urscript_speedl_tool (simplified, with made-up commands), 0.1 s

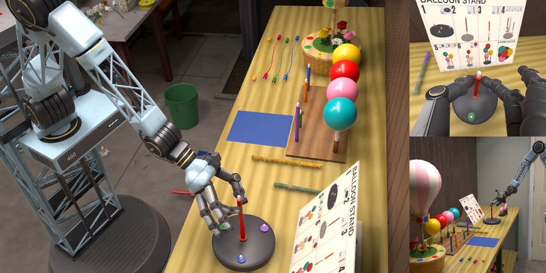R -15 895 727, 69 60 -41, -50 -2 -87, 12, tips 0 -19 174, 30 94 176, 0 16 177, -30 94 176. Base. Camera 1890, -8 66 75, 99 12 0

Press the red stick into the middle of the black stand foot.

speedl(in_tool([-0.011, -0.009, -0.079, 0.00, 0.00, 0.00]), a=5)
rq_move(196)
set_thumb([0.000, -0.066, 0.009])
set_index([0.000, 0.093, -0.061])
set_middle([0.000, 0.063, 0.010])
set_ring([0.000, 0.093, -0.061])
set_base([0.000, 0.000, 0.00])
